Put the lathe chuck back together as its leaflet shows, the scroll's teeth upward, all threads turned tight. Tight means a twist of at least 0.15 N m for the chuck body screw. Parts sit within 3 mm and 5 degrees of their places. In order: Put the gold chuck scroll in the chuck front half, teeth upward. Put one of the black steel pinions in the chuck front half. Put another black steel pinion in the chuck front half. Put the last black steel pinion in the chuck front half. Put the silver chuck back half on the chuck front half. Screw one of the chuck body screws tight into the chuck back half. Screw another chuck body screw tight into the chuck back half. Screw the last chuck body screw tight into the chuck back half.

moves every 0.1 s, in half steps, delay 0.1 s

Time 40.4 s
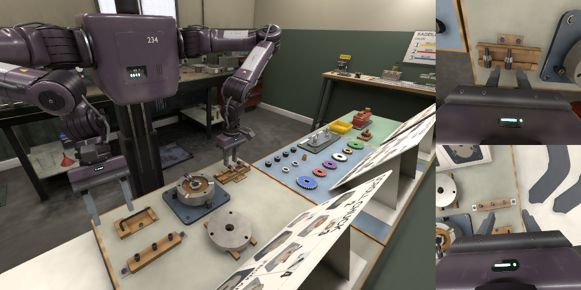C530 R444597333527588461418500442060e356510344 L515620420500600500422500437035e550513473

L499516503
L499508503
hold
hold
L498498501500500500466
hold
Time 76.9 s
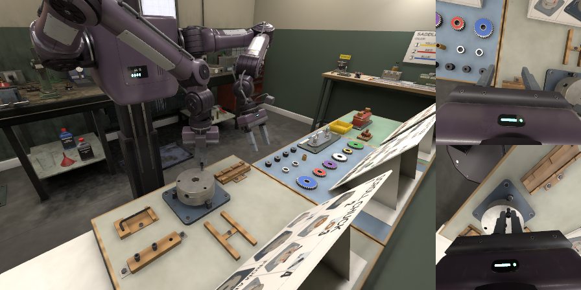C530 R489603396500600500600500505011e438487364 L542597413532588466427500432060e548510501

R497508502
R497508499
R497510499
R497508499
R497506499
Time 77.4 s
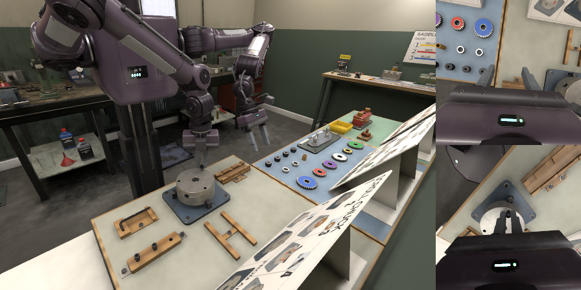C530 R489606396500600500600500505011e439489364 L542597413532588466427500432060e548510501

R497506499
R497506499
hold
hold
R498500501500546500500
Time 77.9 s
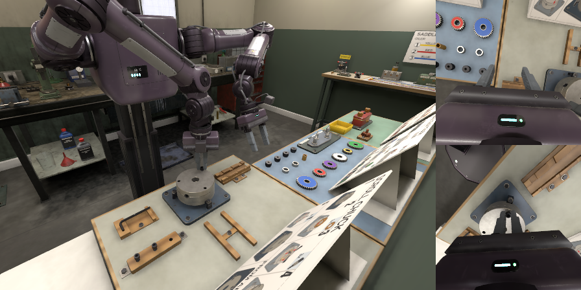C530 R489607396500600500600500505011e440490364 L542597413532588466427500432060e548510501

R498500501500592500500
R498500501500608500500
R497500499500610500500
R497500499499610498500
R496500501499608498500e496532486
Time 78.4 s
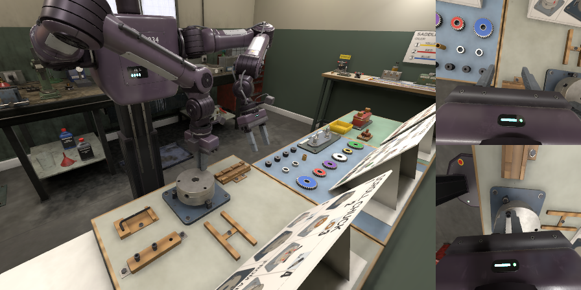C530 R489607396500600500560500420011e438499359 L542597413532588466427500432060e548510501

R497500502500610500500
R497500502500610500500
R497500502500608500500
R497500502500608500500
R497500502499610498500e494522492
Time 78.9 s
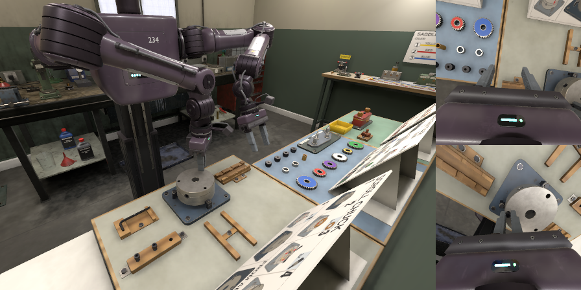C530 R489607396500600500471500404011e436506356 L542597413532588466427500432060e548510501

R497500502499610498500e499502498
R497500502502610499500e500502500
R497500502502608499500e500500500
R497500502500608500500e504504502
R497500502500610500500e505504504
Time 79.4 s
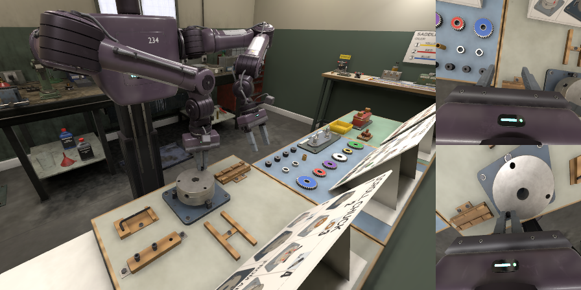C530 R489607396500600500401500488011e435509355 L542597413532588466427500432060e548509501

R497500502500610500500e499502498
R497500502502610499500e502504503
R497500502502608499500e500504500
R498500501500608500500e505502504
R498500501500610500500e500504500
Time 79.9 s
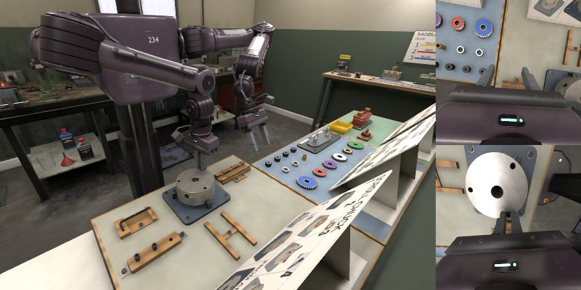C530 R489608396500600500440500580011e436509355 L542597413532588466427500432060e548509501

R498500501499602498500e500496500
R498500501499564498500
hold
hold
R498500501502500499500
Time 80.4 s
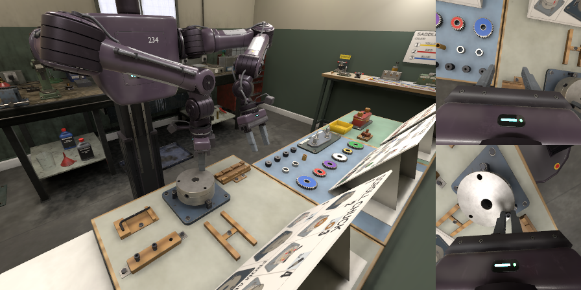C530 R489608396500600499485501599011e436509355 L542597413532588466427500432060e548510501

hold
R498500501500498500510
R498500501500498500508
hold
hold
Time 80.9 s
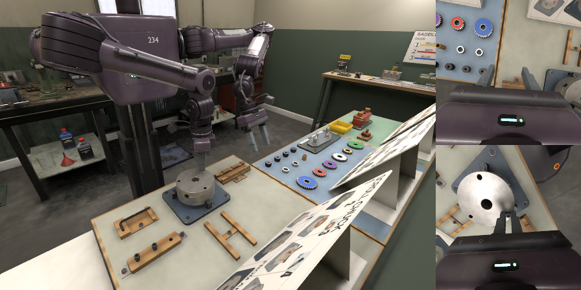C530 R489608396500600500485500599020e436509355 L542597413532588466427500432060e548510501

R497500499500492500500
R497498499500454500500
R496498501500412500500e507470510
R496498501500394500500
R497498499500390500500
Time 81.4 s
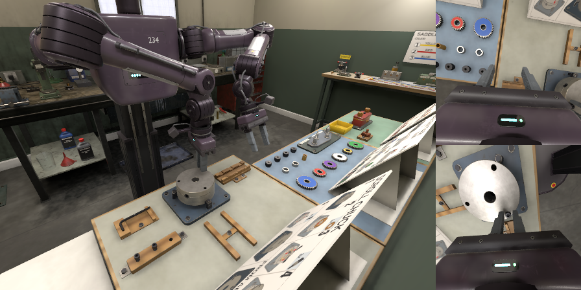C530 R489608396500600500435500576019e437504356 L542597413532588466427500432060e548510501

R497498499500390500500e507466514
R497498499502390499500
R498498501500390500500
R497498502500392500500e511464524
R496498501500392500500
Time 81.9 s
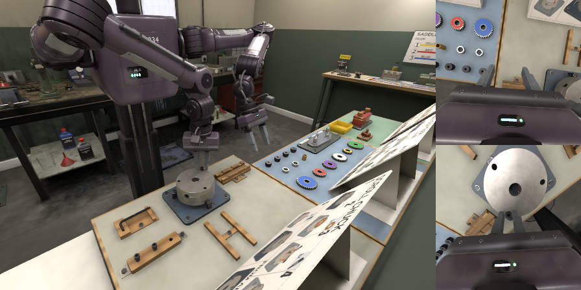C530 R489608396500600500402500482019e439495361 L542597413532588466427500432060e548510501

R497498499500390500500
R497498499500390500500
R497496499502390499500e507466529
R496498501502392499500e505480518
R497498499500392500500e503492508
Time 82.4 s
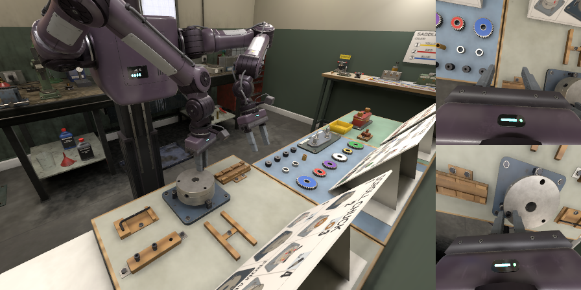C530 R489607396500600500467500406019e440487368 L542597413532588466427500432060e548510501

R497498499500390500500e502500503
R497498499500390500500e501504497
R498498501500392500500e499504496
R498498501500392500500e502498503
R496498501500390500500e501500502
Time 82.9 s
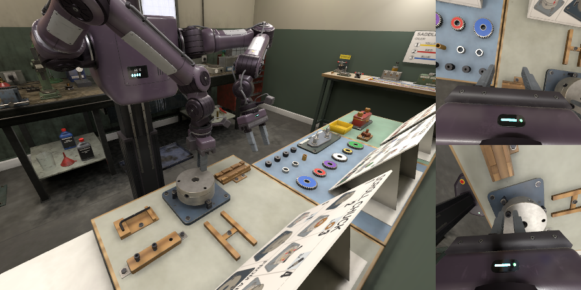C530 R489607396500600500565500424019e441486368 L542597413532588466427500432060e548510501

R496498501500398500481e502504499
R497498499500438500500
R497500499500478500500
hold
R498498501
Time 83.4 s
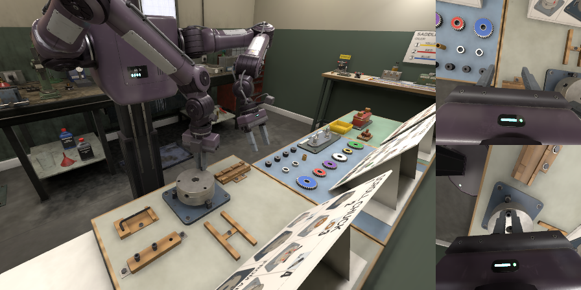C530 R489607396500600500593500464011e441486368 L542597413532588466427500432060e548510501

hold
R498498501502508499500
R498498501502546499500
R498498501499588498500
R498498501499606498500
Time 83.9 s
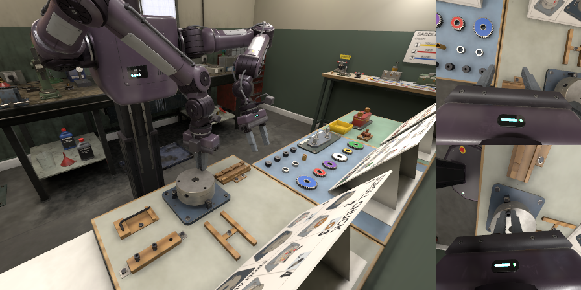C530 R489607396500600500582500443011e440487367 L542597413532588466427500432060e548510501

R498498501500610500500
R498498501502610499500
R498498501501610497500
R498498501499610498500e493530483
R498498501500610500500
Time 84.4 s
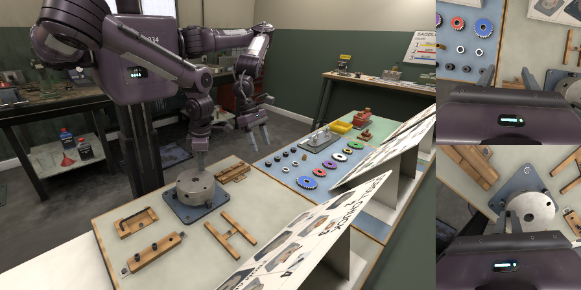C530 R489607396500600500481500402011e437499359 L542597413532588466427500432060e548510501

R498498501500608500500
R498498501499608498500
R497498499499610498500
R497498499500610500500e493526490
R497498499500610500500
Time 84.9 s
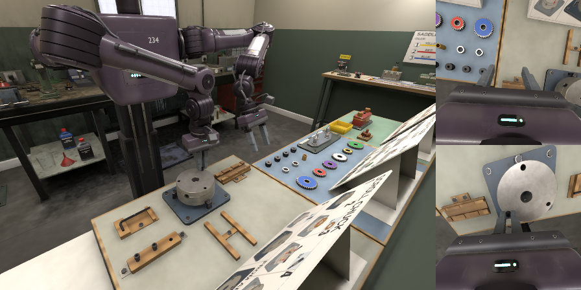C530 R489607396500600500405500468011e436508355 L542597413532588466427500432060e548510501

R497498499499608498500e498506497
R497498499499608498500e501488502
R497498499500610500500e505498504
R497498499500610500500e504502502
R497498499500610500500e500498500
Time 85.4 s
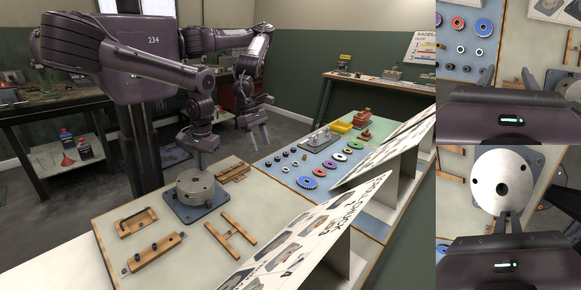C530 R489607396500600500425500566011e435509355 L542597413532588466427500432060e548509501

R496498501500610500500e501498502
R496498501500600500500e500498500
R496498501500562500500
R496498501500522500500
hold
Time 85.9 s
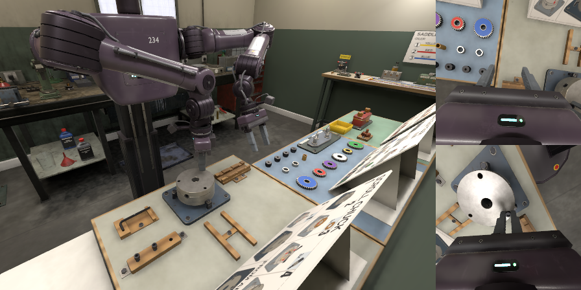C530 R489607396500600500484500599011e435509355 L542597413532588466427500432060e548510501

hold
R496498501500500500510
R496498501500500500508
hold
hold
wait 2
